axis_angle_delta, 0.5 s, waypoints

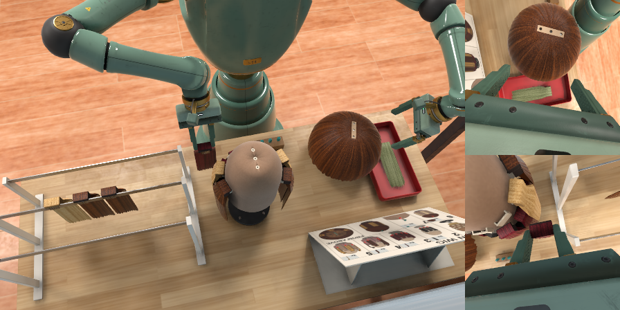R 442 -208 293, 45 0 -89, 0 -100 0, 37. L 479 364 236, -18 -46 -87, -93 38 0, 110. Base. Camera 920 -231 1205, -42 9 -90, 20 98 0

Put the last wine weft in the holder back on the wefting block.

right position: -3.4 11.6 -2.0; rotation: -0.01 0.03 -1.00 6.0; gripper: 0.0
left position: 0.0 0.0 0.0; rotation: -0.99 -0.13 0.09 0.1
base: 0.0 0.0 0.0
